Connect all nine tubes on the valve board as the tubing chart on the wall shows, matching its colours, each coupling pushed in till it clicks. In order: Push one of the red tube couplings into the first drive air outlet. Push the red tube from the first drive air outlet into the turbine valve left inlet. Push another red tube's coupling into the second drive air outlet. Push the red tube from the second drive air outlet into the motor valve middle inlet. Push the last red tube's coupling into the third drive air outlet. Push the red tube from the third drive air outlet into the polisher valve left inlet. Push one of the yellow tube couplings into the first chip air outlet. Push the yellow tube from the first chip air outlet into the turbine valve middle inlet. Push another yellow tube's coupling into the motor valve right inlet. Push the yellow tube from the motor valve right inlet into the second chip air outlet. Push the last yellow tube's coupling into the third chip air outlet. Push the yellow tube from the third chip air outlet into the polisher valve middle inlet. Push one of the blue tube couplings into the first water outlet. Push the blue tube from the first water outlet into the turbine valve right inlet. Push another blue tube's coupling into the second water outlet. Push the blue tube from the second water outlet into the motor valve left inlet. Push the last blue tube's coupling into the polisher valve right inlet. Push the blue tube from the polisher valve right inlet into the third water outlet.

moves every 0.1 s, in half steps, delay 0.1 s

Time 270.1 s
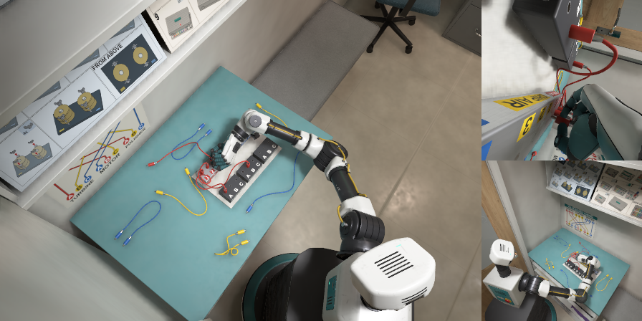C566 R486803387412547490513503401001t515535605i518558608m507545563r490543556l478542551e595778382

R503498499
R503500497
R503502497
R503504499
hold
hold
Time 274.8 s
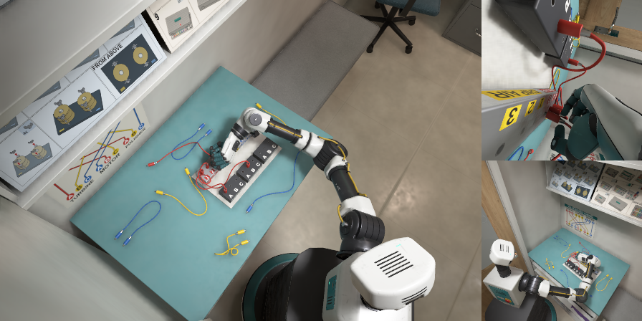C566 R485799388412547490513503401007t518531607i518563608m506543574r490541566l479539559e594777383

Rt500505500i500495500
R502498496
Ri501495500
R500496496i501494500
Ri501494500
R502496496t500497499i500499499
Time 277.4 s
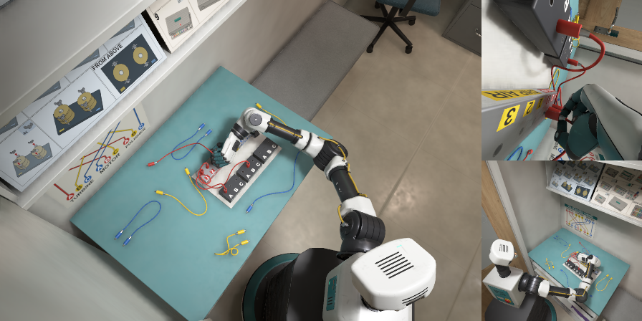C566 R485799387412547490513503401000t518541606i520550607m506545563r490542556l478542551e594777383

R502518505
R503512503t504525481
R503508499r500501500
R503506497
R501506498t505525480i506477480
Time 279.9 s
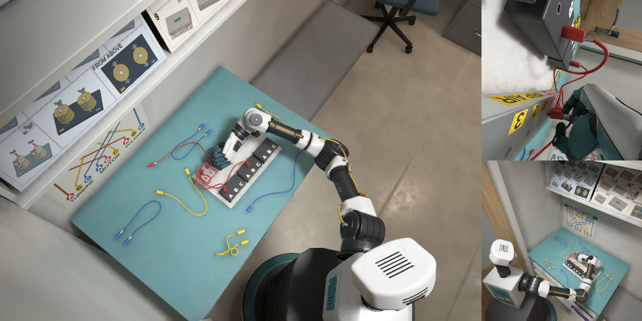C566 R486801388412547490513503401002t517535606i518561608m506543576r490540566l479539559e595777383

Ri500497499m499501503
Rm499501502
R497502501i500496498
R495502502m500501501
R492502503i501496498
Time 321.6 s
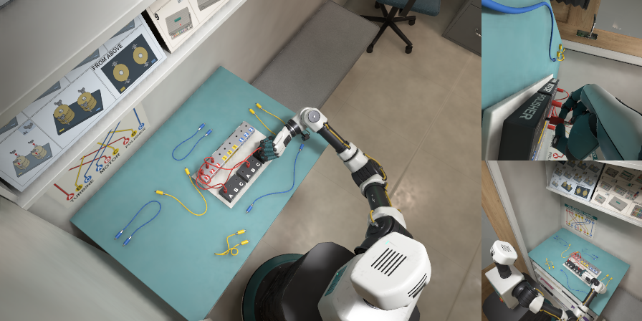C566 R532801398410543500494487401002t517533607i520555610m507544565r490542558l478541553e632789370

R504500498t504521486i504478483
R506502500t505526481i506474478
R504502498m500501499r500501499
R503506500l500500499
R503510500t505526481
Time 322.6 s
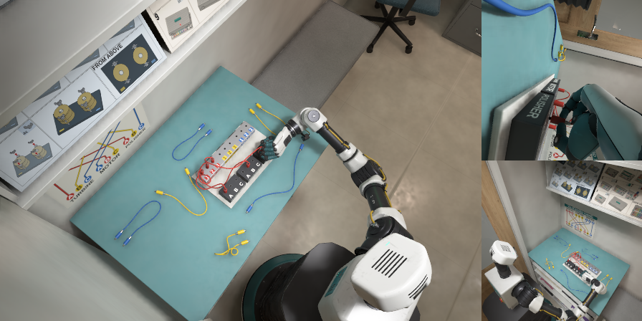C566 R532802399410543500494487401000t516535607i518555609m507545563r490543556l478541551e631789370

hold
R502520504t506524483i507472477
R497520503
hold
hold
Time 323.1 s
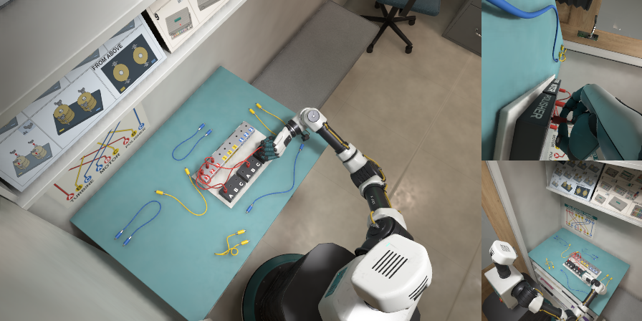C566 R532803399410543499495487401000t513536606i518557610m507545563r490543556l478541551e631790369

hold
hold
hold
R502504501t508523485i507473479
R500498503t507517489i505479484m500499502r500499502l501500501
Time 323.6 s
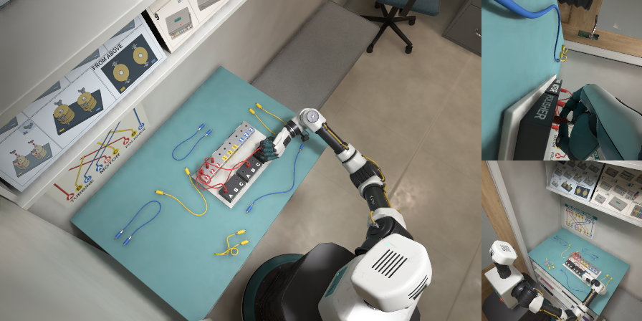C566 R532804399410543499494487401000t513536605i518557610m507545563r490543556l478541551e631790369

R500496503t504503497i501496494m500500506r500499504l501498505
R506494502t503493502i499509498m500499510r500498508
R526488501t503491500i499511498l501498507
R554478499t502489501i499511499m500499504r500499505
R585468497t500495500i499505500m499500502l500500502
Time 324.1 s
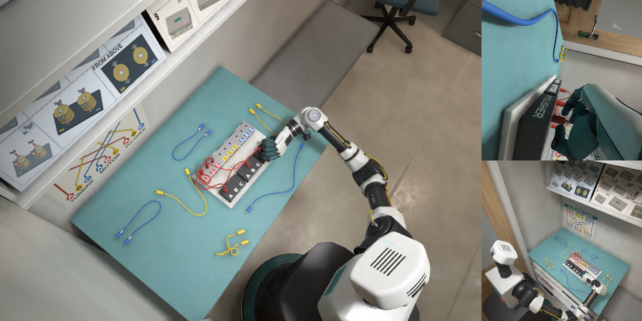C566 R535803400410544500494487401010t517529606i518565607m507544573r490541564l479539558e633789370

R603458495498498499500i500501500r500500502l500500501
R587450489491494486500i500498500m500500501
R557446481480492472500t500501500i500498500
R522438474473494455500
R497426473472502444500
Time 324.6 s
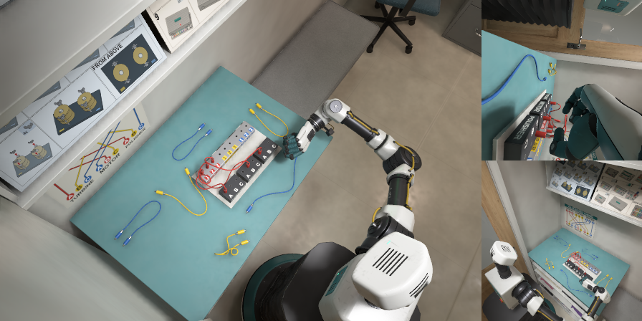C566 R555792397416555493495479402014t517526606i517567607m506544574r490540566l479539560e653768374

R469408481479518442500
R448396492488534450500
R436390500493546459500
R431394503495552469500
R438408504497550479500
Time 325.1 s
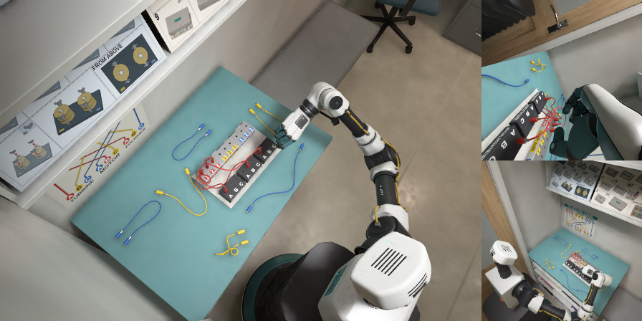C566 R546770396445584499462474411013t517527606i517567607m506544574r490540566l479539560e638771378

R452426503498542487500
R473456500498526493500
R490480499
hold
hold
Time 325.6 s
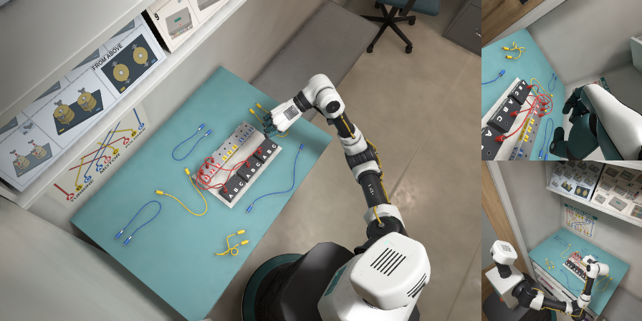C566 R537758397454588510440477424013t517527606i517567607m506544574r490540566l479539560e621773380

hold
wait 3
R501498496
hold
R500498497
hold
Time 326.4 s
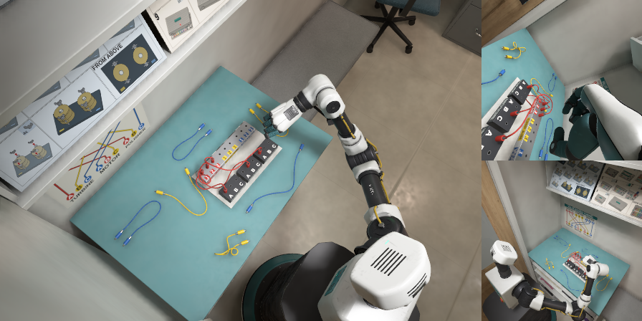C566 R537759397454588510440477424013t517527606i517567607m506544574r490540566l479539560e621773380

hold
E493500
E471500
E441500
E419500
E416500
E437500
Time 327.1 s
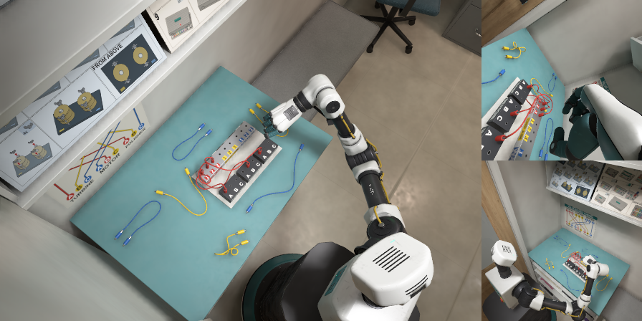C566 R537759397454588510440477424013t517527606i517567607m506544574r490540566l479539560e621773380

hold
hold
hold
hold
hold
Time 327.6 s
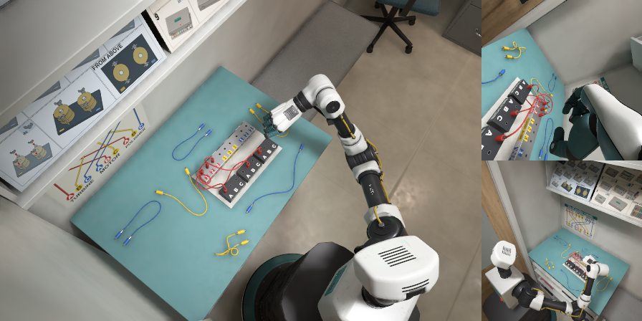C566 R537759397454588510440477424013t517527606i517567607m506544574r490540566l479539560e621773380

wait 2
B500500504
B500500516
B500500532
B500500546
B500500557
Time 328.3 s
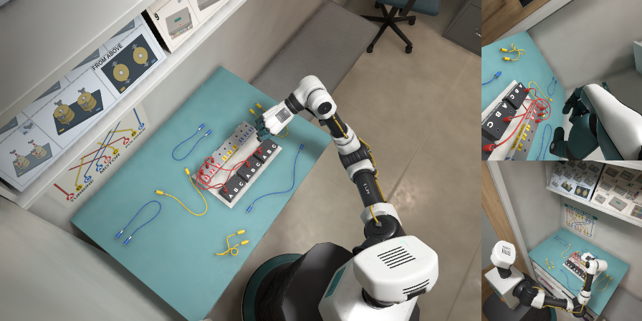C566 R529759393453588507445477420013t517527606i517567607m506544574r490540566l479539560e615773381

R500496496 B499500565
B499500569
B500500569
B500500564
B500500556
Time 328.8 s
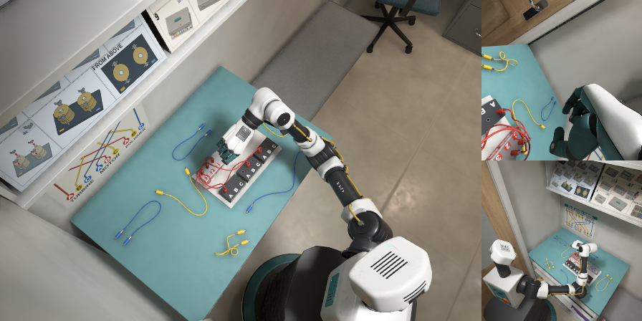C566 R498759371453588495467477409013t517527606i517567607m506544574r490540566l479539560e586773381

B500500546
B500500531
B500500515
hold
hold
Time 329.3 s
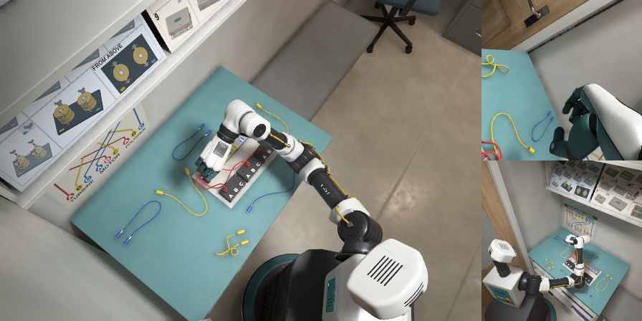C566 R485759357454588489478477405013t517527606i517567607m506544574r490540566l479539560e568773378

hold
hold
R480502498494518495500
R459510500490536488500
R443514499484552482500
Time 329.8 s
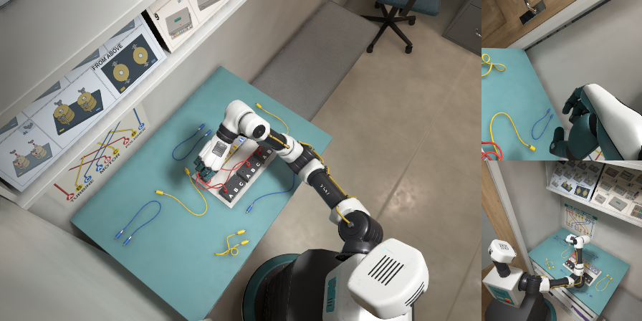C566 R483760358456589490470475408013t517527606i517567607m506544574r490540566l479539560e568774377

R436514501479560481500
R435514500477562484500
R438514500475564485500
R442516501475564485500
R443516502475564485500
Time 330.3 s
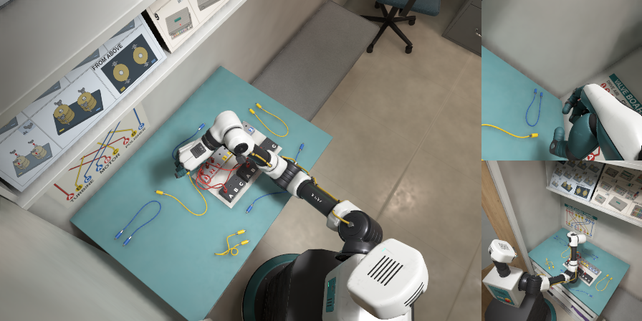C566 R469764359465593493430469436013t517527606i517567607m506544574r490540566l479539560e556782365

R446518502475564485500
R449520499474566487500
R455522499474566487500
R459524497474566490500
R462524497474566490500
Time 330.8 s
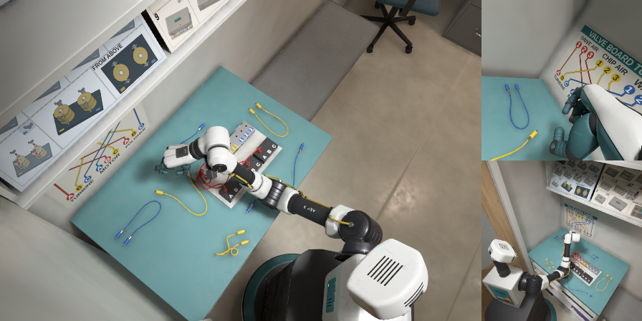C566 R455770359473595487404472495013t517527606i517567607m506544574r490540566l479539560e544788349

R465526497476566491500
R469528496477564490500
R470530494478566491500
R474530493480568492500
R478532491481568494500
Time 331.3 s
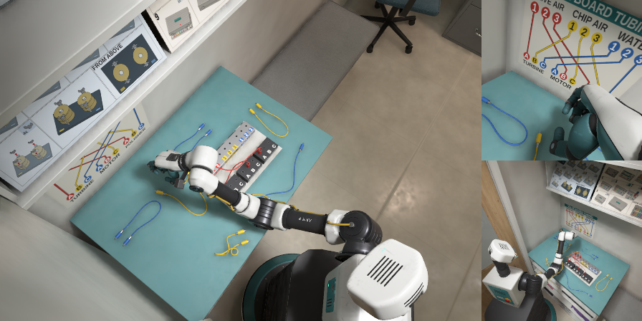C566 R446778359472594482416485552013t517527606i517567607m506544574r490540566l479539560e536790332

R483536489484568496500
R487540488486570498500
R494546486489570500500
R501550487492570503500
R509556490492568509500
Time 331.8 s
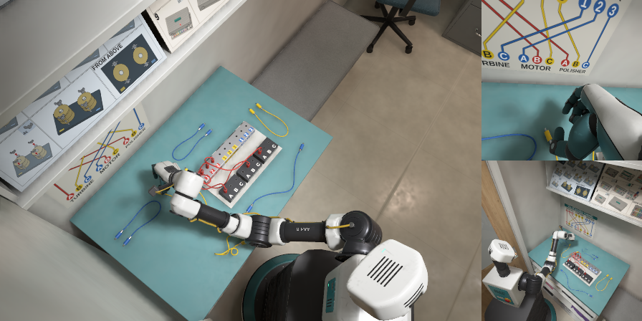C566 R443789357464593488460497592013t517527606i517567607m506544574r490540566l479539560e532790317

R517558491493568513500
R524558492496564516500
R525554493498556517500
R524544495501544517500
R520532496501534514500
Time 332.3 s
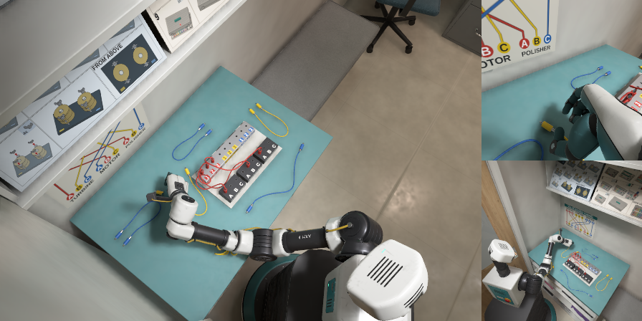C566 R447803356452587507512499599013t517527606i517567607m506544574r490540566l479539560e536795307

R511516497500520508500
hold
hold
R501496499
hold
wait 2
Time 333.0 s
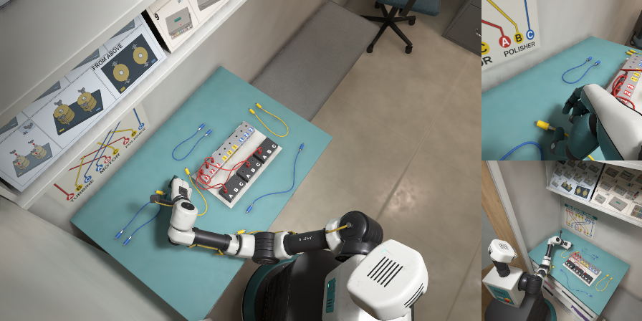C566 R448807356449585513524500597013t517527606i517567607m506544574r490540566l479539560e538798304

R501494499
hold
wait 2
R480518504500502500500
R462540509500506500500
R462550509
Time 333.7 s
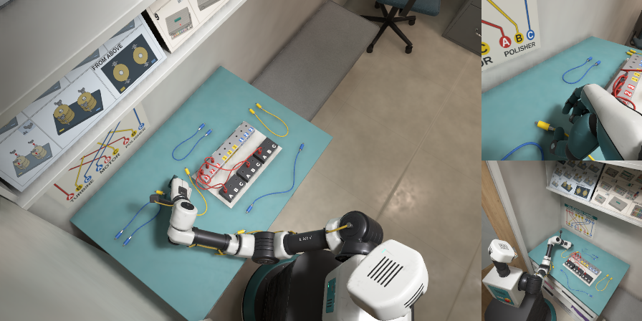C566 R447808356449585513525500597013t517527606i517567607m506544574r490540566l479539560e537797305

R475542504
R490530502
R499516499
R503508497
R503504497
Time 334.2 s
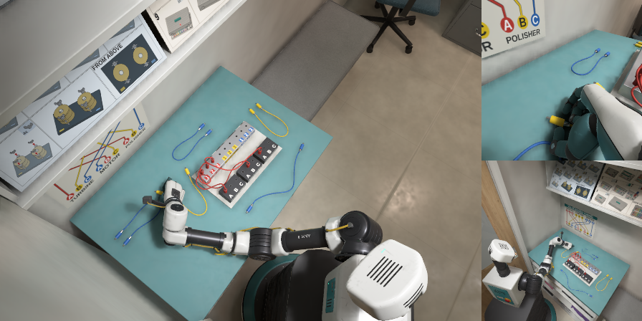C566 R441818358449585514527500596013t517527606i517567607m506544574r490540566l479539560e535794307

hold
R501500499
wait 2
Rt500504500i501496500
hold
Ri501496500
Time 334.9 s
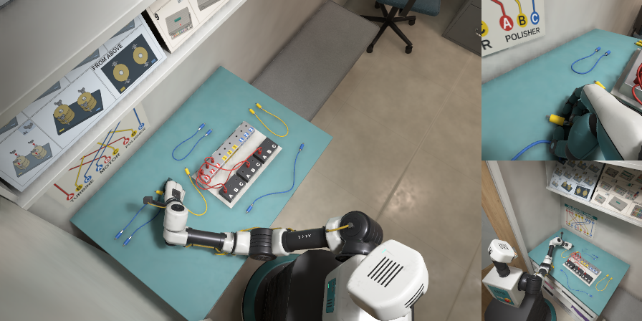C566 R441818358449585514527500596013t518527606i517566607m506544574r490540566l479539560e535794307

Rt499503500i500496501
Rt499503500i500496501
Rt499499500i500495500
Rt499497500i500495500
Ri500495500
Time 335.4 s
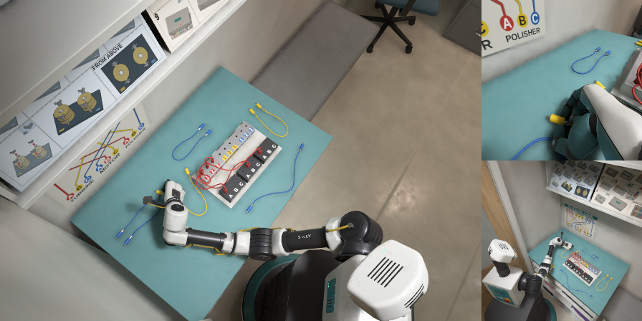C566 R441818358449585514527500596006t518531607i518560608m506544574r490540566l479539560e535794307

Ri501495500
Ri501495500
Ri501495499
Rt500503499i500498498r500500499
Rt500506498i500496497m500500498r500500497l500501498
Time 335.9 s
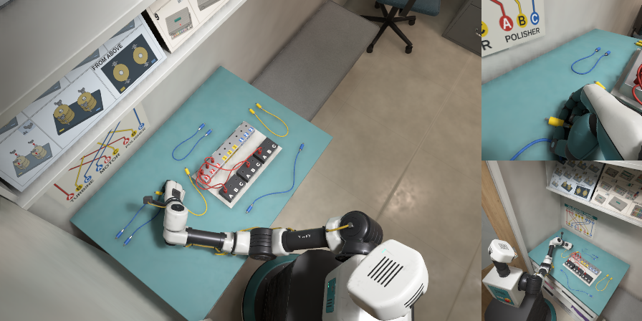C566 R441818358449585514527500596005t518528607i519553608m507544574r490540566l479539560e535794307

Rt500508497i501495496m500500497l501500497
Ri501494497m500500497r500500497l501500497
Rt500506497i502493496m500500497r500500497l501501497
Ri502492496m500500497r500500497l501500497
Rm500500497r500500497l500500498
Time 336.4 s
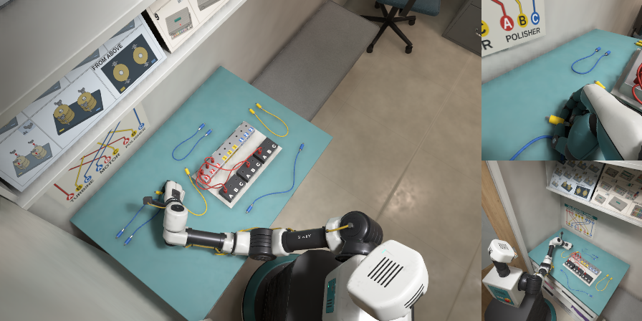C566 R441818358449585514527500596001t518533606i519555608m507544571r490540562l479539556e535794307

Ri500490495m500500497r500500497l500500498
R501496499
R501480499m500500497r500501497l500501498
R503456497
R503418494501492496500t499504497i502491495m500500497l500501498
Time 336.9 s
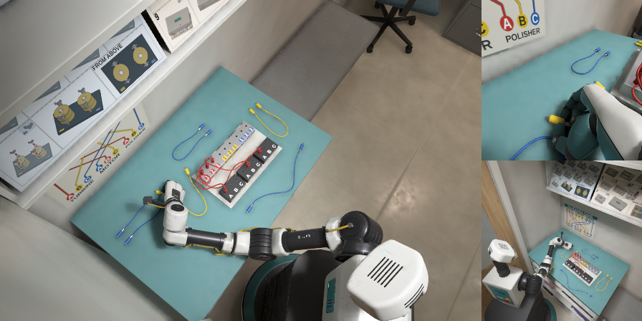C566 R441818358449585514527500596001t519533607i518555609m507544567r491540558l479540553e535794307

R504392490502480489500t499502498i501493496m500501498r499501499l500501499
R509372484502464480500i501493497m500501500r499501500l500501500
R516366477503448473500r499501501l500500501
R523366469506438473500t499502499m500500502r500500502l500500502
R527374465508434477500
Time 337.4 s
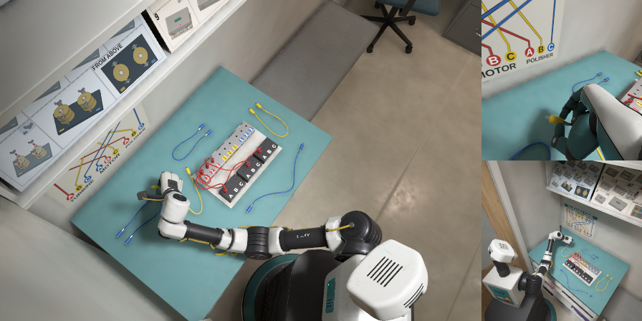C566 R443792355457590505504497600002t518533607i518555610m507545564r490542557l478541552e530788307

R522388461510432480500m500499502
R517402458513432482500t500502498r500500501
R505420456514432485500l501499501
R497430456516432488500
R487442458518432489500
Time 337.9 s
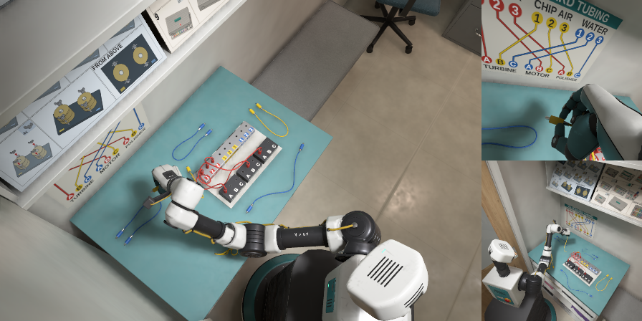C566 R447767345474596494449492585001t518533607i518555610m507544567r490542559l478541554e525779307

R480448457518432492500
R474456457517432494500
R473460456518432495500t500503498i502492495r500500499l500500499
R471468457517434496500m500501499r500501498l500501499
R471470457515432498500t500504497i502491494m500501498l500501498
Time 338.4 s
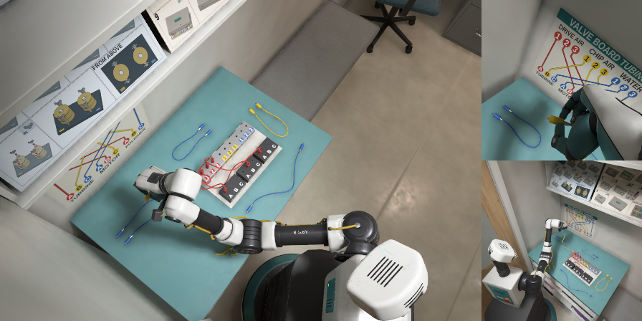C566 R442755335485599497410487541001t518533607i518555610m507544567r490542559l479540554e521770308

R473474459515432498500t500505497m500500497r500501498
R477476460516432501500i502490494m500500498r500501498l500501498
R478478458514432502500m500501498
R481478458513430504500i500490494
R484482458512432505500t500506496i496490494
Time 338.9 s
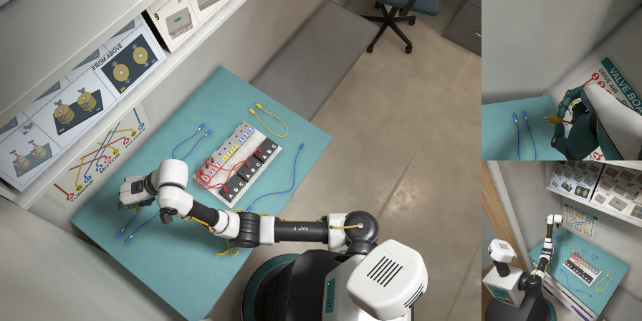C566 R436750326486599502403487481002t518533608i524554610m507545564r490543556l478542551e518760312

R487484458509432508500
R490486458509432511500
R493484458509432514500
R495486458508436515500
R497486459505442518500
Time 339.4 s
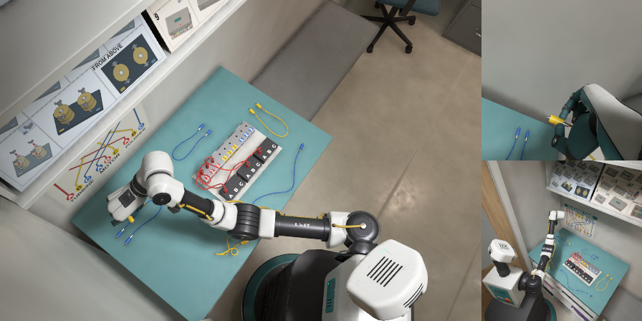C566 R432746315478598501431485429002t518533607i519554609m507545563r490543556l478542551e516750315

R497488465504452517500t501506496i502491495
R499490472501462514500
R502492483500478508500
Rt500504497i500493496
R503496497t500502498i500494497m500499501l501499501
